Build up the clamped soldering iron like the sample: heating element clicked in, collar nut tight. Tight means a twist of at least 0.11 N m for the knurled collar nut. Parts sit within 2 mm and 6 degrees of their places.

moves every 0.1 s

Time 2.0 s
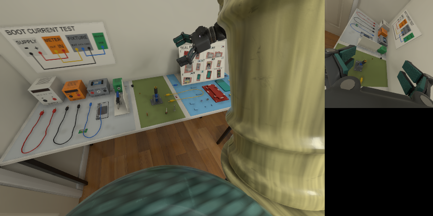C547 R516556391415550513490460591112e512462299

hold
B495500500
B483500500
B468500501
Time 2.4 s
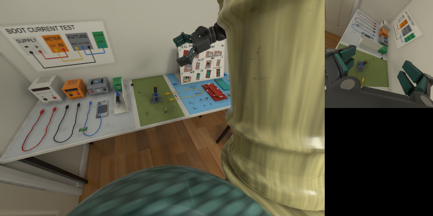C548 R516557391415550513490460591112e512462300

B456500501
B448500501
B447500501
R500500500 B452500501
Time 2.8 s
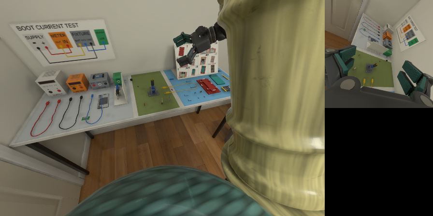C547 R516556392415550513490460591112e511462302

B462500501
B477500500
hold
hold
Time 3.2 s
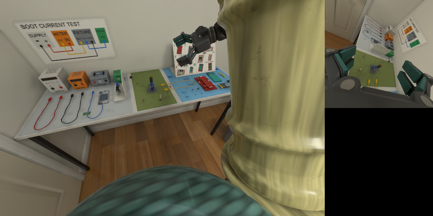C547 R516556392415550513490460591112e512462299

hold
hold
hold
R499502501
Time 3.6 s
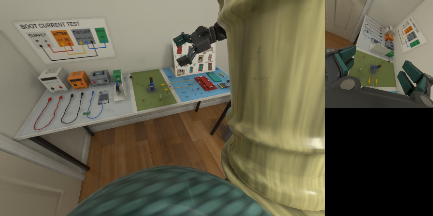C547 R516556392415550513490460591112e512462299

R499504502499501500500
R500507502e505500503
R500511503498502499500e509499504
R500515505497503499500e511499505
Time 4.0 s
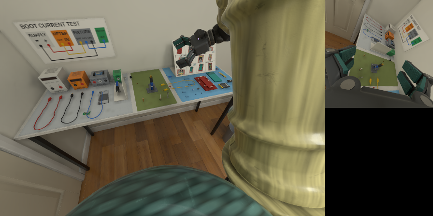C547 R516560393415551514492462592112e514462300

R499519506496504499500e513499507
R498523506495505498500e515499509
R498526506495505498500e517499510
R497529506495506498500e520500511
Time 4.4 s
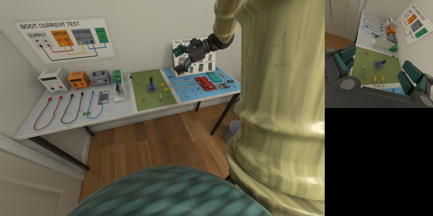C547 R516571396417554516498469595112e521462305

R497532506494507498500e522501512
R496533506494507497500e524501513
R494535505493507497500e527502513
R493536503493508497500e529503514
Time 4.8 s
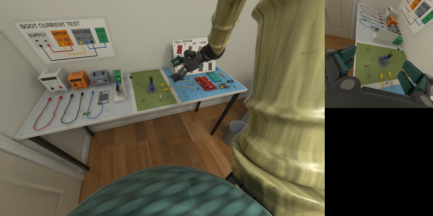C547 R513586398421558519507479597112e532463311

R492536502493508496500e530504514
R491535501493508496500e531504514
R490534500493508496500e533506514
R489533498492509496500e535507514
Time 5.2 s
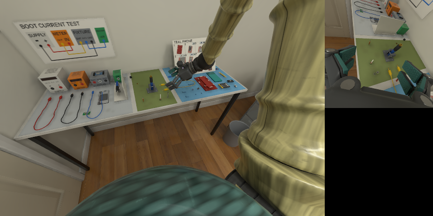C547 R509602399427564521518489598112e546465318

R488531497492509496500e536508514
R488528496493509496500e536510513
R488525495494509496500e537511512
R487521494494508496500e538512512
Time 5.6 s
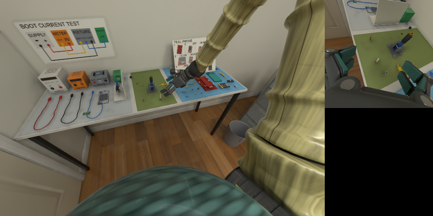C547 R504614397433571523531498595112e562470324

R488517494495508496500e538513511
R489514495495509496500e538515510
R490510494496509496500e537516509
R491507495496509497500e537517508
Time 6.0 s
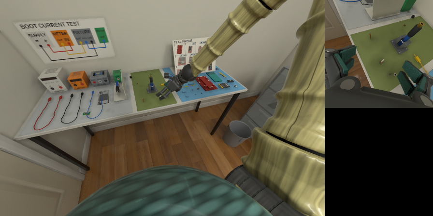C547 R499620395441576527543502590112e579477329

R492504495497509497500e536518508
R494501496497509497500e534518506
R495498496498509497500e533519505
R497495497499509497500e531519504
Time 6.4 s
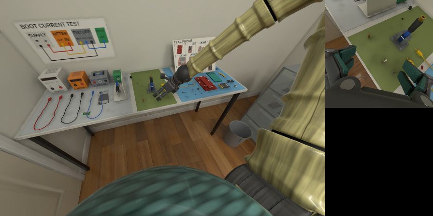C547 R497620393449580532556503583112e594485332

R498493498499508498500e530518503
R500493498498508498500e529519502
R502492498499508498500e527519501
R503491499500508498500e525517500
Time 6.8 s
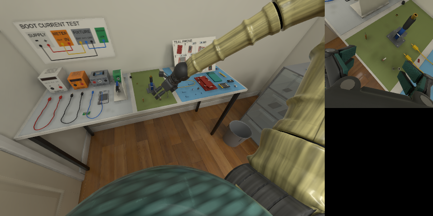C547 R497617392456582536566502575112e607493333

R504490500500507499500e522516500
R504490500500507499500e520515500
R505491500500506499500e517513500
R504492500500505499500e514512500
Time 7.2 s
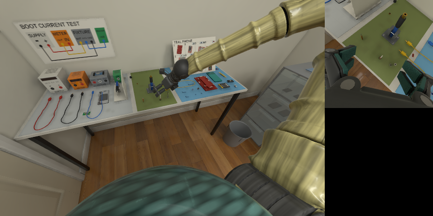C547 R499613392461583540573501569112e616499333

R504493500500504499500e513511499
R504494499500504499500e510509499
R503495500500503500500e508506499
R502497500500502500500e505504500
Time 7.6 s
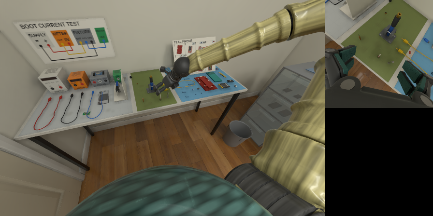C547 R501611392463583542576501565112e620503332

R500498500e502502500
Re501501500
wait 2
R500500500
R500500500501500500460
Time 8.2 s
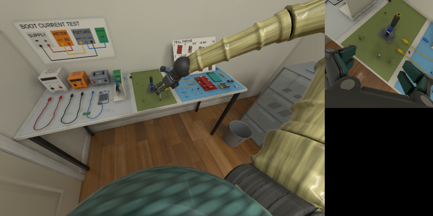C547 R501610392464583542576500564112e621504332

R499505500502504501460
R498512500505509502460
R497517502507511503460
R497518502508512505470
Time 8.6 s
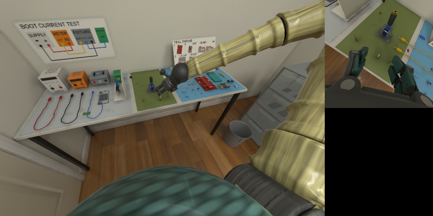C547 R500614393466580549582499558065e620508337

R497518501509512505500
R497518500509512505500
R496516501508512504500
R497515501507511504500
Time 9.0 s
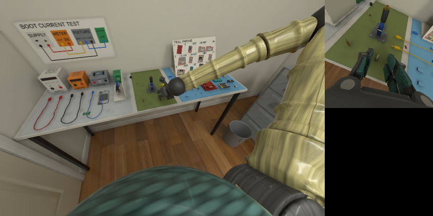C547 R499623393472570566592499540039e618520346

R498510501505507503500
R499504500
hold
hold
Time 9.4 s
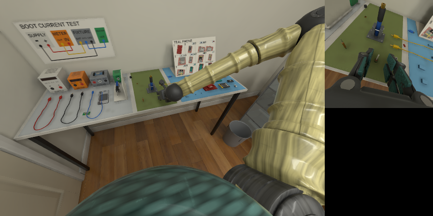C547 R498625394474566570594500534039e616524350

hold
hold
R499509503500500500480
R497518506
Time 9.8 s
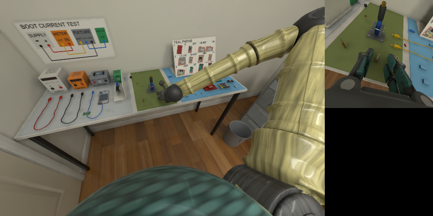C547 R498627394474566570594500534038e615524351

R496522508
R497519507
R498514505
R498510503
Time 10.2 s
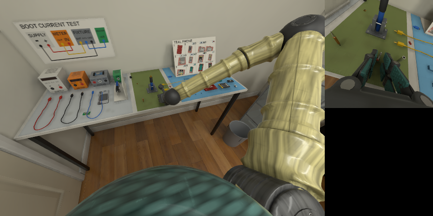C547 R497635397474566570594500534019e612530355

R498505502
hold
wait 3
R500500500
R500500500500500499481
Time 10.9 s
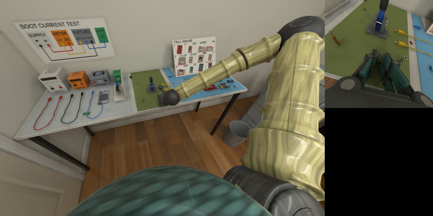C547 R497636398474566570594500534019e612530356

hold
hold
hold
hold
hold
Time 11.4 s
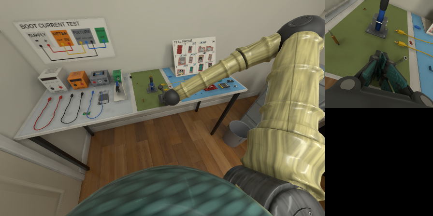C547 R497636398475566570594499534002e611530356

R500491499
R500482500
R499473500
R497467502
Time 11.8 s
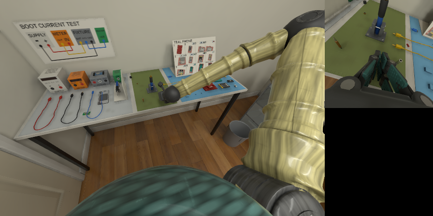C547 R496630398475566570594499534005e613526353

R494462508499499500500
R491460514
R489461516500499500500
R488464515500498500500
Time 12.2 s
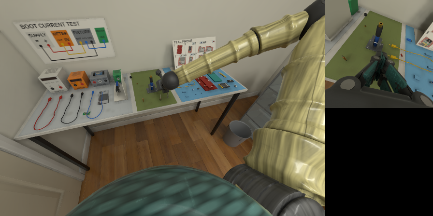C547 R493613403474567570593500536000e613515348

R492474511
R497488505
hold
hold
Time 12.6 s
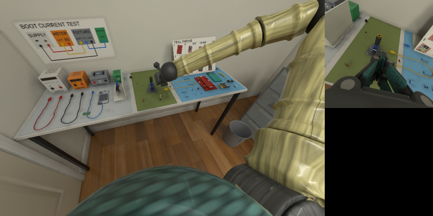C547 R491606406473567569593500537000e612511345

R504506491500500500539
R509514481
R513522474500501500500
R514527472
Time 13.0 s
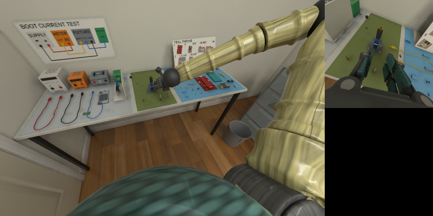C547 R495612399473567569593500536039e615515346

R511531476501501500500
R508532485
R503529496500501500500
R500523503
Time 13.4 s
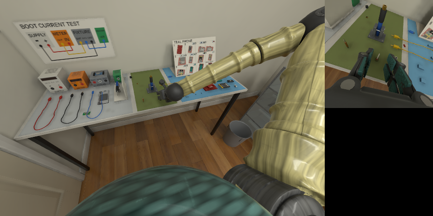C547 R498625392474567570594500535039e616524350

R499513503
hold
hold
hold
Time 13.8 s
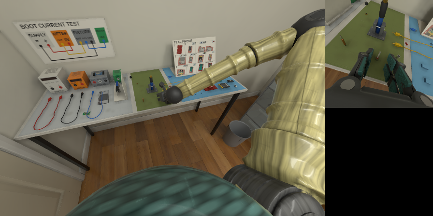C547 R498629393474567570594500535039e616526352

R498506504500500500480
R496513508
R496516509
R497514508
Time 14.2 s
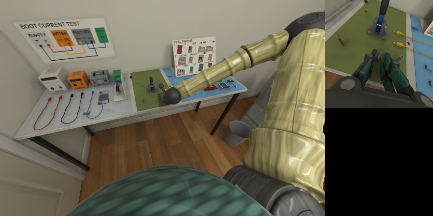C547 R497633395474567570594500535019e613528354

R498510505
R498507504
hold
hold
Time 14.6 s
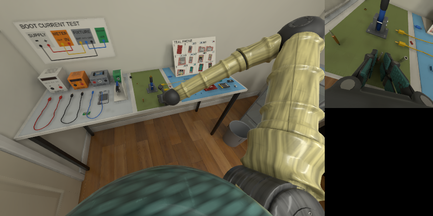C547 R496637397474567570594500535019e612531356

hold
R500500500
hold
R500500500500501500481
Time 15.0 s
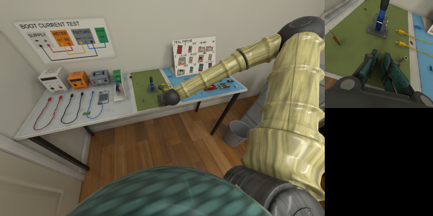C547 R497637398474567570594500535019e612531356

hold
hold
hold
hold
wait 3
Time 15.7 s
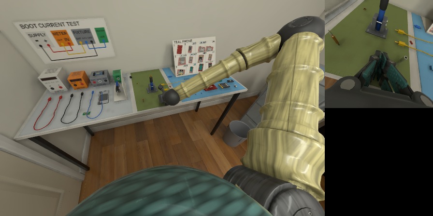C547 R497637397475567570594500534002e612531356

R499491500
R499482500
R499473500500499500500
R498468502
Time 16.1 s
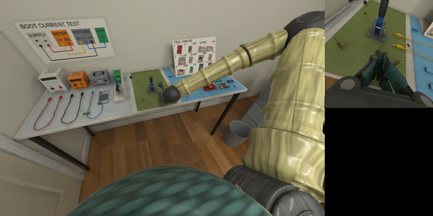C547 R496630398474566570594500535002e613526353

R494463508500499500500
R490460513
R489460515499499499500
R489463515
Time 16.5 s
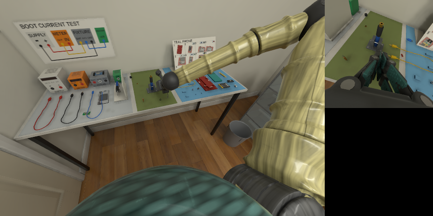C547 R493613402473567569593500536002e613516347

R491469513500499500500
R493475511e496484492
R495481508e496487494
R495486506e497492496
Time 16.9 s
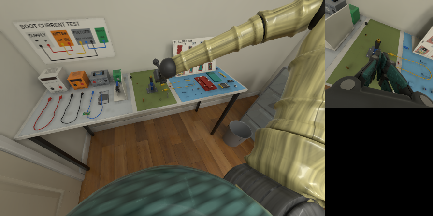C547 R490602407473567569593500537002e611508344

R497493503e499497498
Re501499499
hold
R500500499500499500500
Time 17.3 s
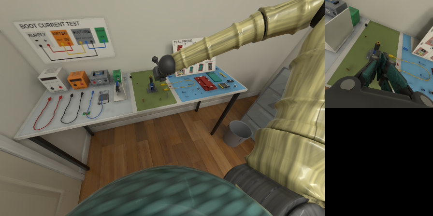C547 R489600408473567569593500537002e610507343

hold
hold
R494500509
R489500519
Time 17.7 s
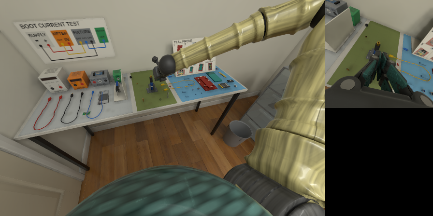C547 R488600410472567569593500538002e609508344

R486501525
R486500525
R486499524
R487500523
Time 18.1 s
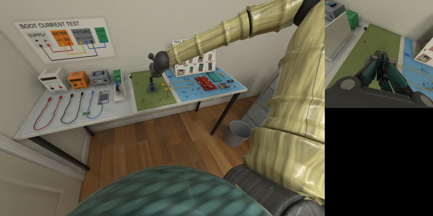C547 R482600420472567569593500538002e601507348

R489502519
R492504512
R497502505
hold
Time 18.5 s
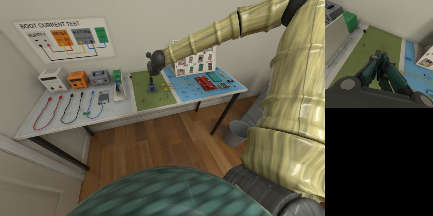C547 R479602426472567569593500538002e597508351

R500499500
hold
hold
R500502500
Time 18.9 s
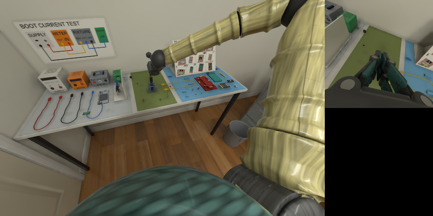C547 R479602426472567569593500538002e597508351

R500504500
R500505500
R500505499
R500504499
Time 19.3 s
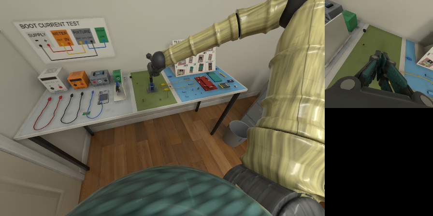C547 R479604426472567569593500538002e597509352

R499504500
R499505500
R500505500
R500502500
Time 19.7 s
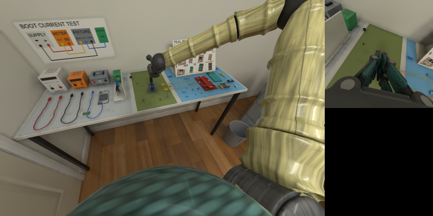C547 R479605426472567569593500538002e597510353

hold
hold
R500502500
R500505499
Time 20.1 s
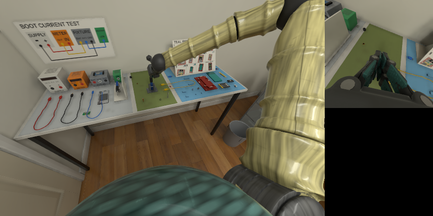C547 R479606427472567569593500538002e597511353

R500507499
R500509500
R500510500
R500508500
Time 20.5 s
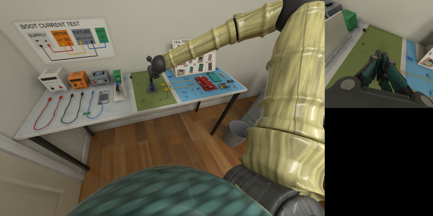C547 R479606427472565570593500538002e597512354

R500503500
R500498500
R500497500
hold
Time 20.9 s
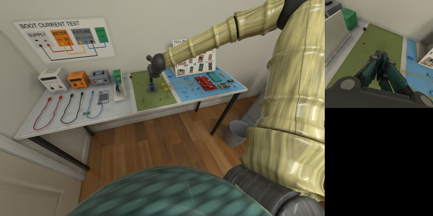C547 R479606426472567568593500538002e597511353

hold
R500498499
R500499499501500500526
hold
R500500499
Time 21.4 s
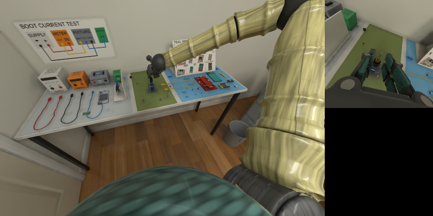C547 R479606426472567569593500538032e597511353

hold
hold
hold
R504498488500500500507
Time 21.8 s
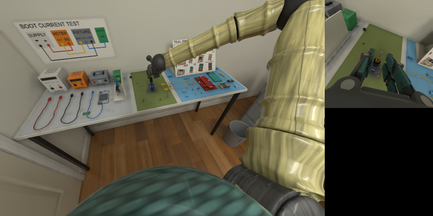C547 R479606426472567569593500538032e597511353

R508497475
R507499464
R502505457499498500500
R492514454499496499500
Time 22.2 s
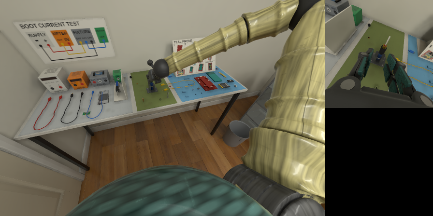C547 R482607410471567568592500540039e603510350

R485521454499495499500
R481525455498495499500
R481526457498495499500
R482527467499495500500
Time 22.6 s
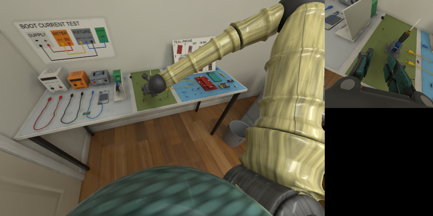C547 R474618391467569565589499546039e597513354

R483530478499495500500
R486528492499496500500
R490522500499497500500
R496512502
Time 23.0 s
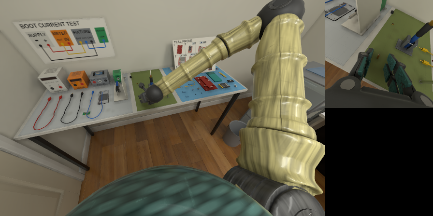C547 R469628387464569562586500551039e590519361

R499504501
hold
hold
hold
R498506503500500500483
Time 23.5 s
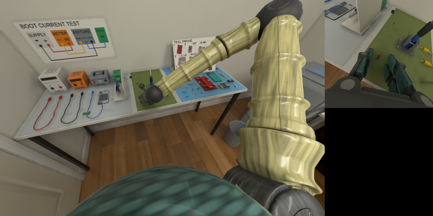C547 R469629388463569562586500551039e589520362

R496513507
R495515508
R496513507
R497510505
